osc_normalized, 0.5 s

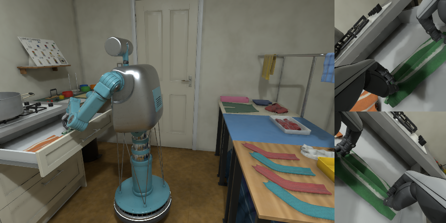R 525 -87 806, -12 0 -99, 99 3 -12, 1, tips 13 35 125, 17 50 125, 4 52 125. L 519 91 805, -12 0 -99, -99 -2 12, 0, tips 19 -37 125, 23 -52 125, 5 -51 125. Base. Camera -461 1181 1322, 20 -94 -29, -98 -21 0

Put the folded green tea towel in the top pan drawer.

[0.085, 0.000, -0.068, -0.002, -0.072, -0.003, 1.00, 0.000, 0.000, 0.000, 0.000, 0.000, 0.000, 0.000, 0.000, 0.000, 0.081, 0.003, -0.074, -0.002, -0.075, -0.001, 1.00, 0.000, 0.000, 0.000, 0.000, 0.000, 0.000, 0.000, 0.000, 0.000, 0.000, 0.000, 0.000]
